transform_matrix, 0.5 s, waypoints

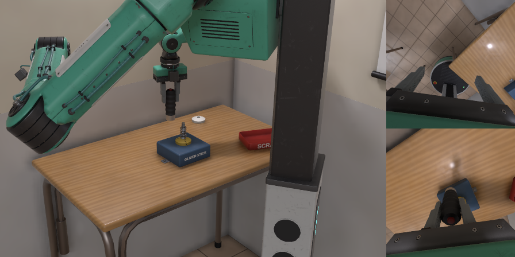R 386 -452 194, 0 1 -100, -77 -64 -1, 37. L 493 88 294, 0 0 -100, 0 -100 0, 110. Base. Camera -243 1207 869, 28 -87 -41, -95 -31 1
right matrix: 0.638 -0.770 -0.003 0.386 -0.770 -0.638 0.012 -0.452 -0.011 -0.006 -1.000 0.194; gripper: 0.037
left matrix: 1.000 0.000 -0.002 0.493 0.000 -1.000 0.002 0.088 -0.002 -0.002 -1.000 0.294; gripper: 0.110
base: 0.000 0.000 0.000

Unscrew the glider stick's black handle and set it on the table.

right matrix: 0.638 -0.770 0.003 0.430 -0.770 -0.638 0.008 -0.481 -0.004 -0.008 -1.000 0.100; gripper: 0.027
left matrix: 1.000 0.000 -0.002 0.493 0.000 -1.000 0.001 0.089 -0.002 -0.001 -1.000 0.294
